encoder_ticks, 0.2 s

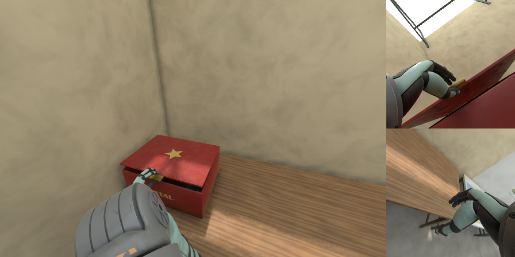R joints 25 64 -25 132 73 -90 69, 407 -239 1023, 0 0 -100, 97 25 0, 62, tips 12 2 105, 18 76 105, 4 76 105. L joints 23 -2 130 111 136 -118 -35, 136 558 1016, 87 38 -30, -24 -21 -95, 17, tips 12 -24 105, 18 -54 105, 3 -54 105. Torso joints 339. Base. Head 60 29. Camera 58 79 1495, 42 76 -50, 87 -50 -4
2332,2779,1758,3546,2881,1023,2837,62,12,2,105,18,76,105,4,76,105,2309,2021,3522,3313,3593,706,1652,17,12,-24,105,18,-54,105,3,-54,105,339,0,0,2048,2734,2373

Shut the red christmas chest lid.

2331,2779,1758,3546,2881,1023,2837,62,13,2,105,18,76,105,4,76,105,2316,2028,3537,3288,3608,677,1646,15,13,-27,104,18,-55,105,3,-54,105,339,0,0,2048,2732,2373
